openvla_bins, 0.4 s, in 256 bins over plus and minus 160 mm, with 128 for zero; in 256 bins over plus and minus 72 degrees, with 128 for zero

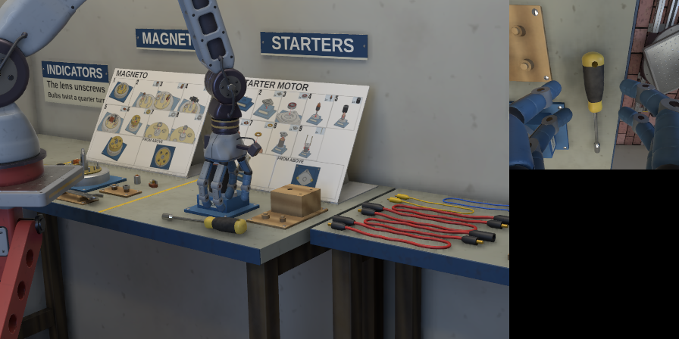R -63 62 1840, -1 96 28, -58 22 -78, 66, tips 19 -45 147, 18 37 147, -18 38 147, -18 -36 147. Base. Camera 573, -4 -97 -24

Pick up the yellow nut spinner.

128 132 129 128 128 128 109 128 130 127 128 128 127 128 126 127 128 128 127 128 128 128
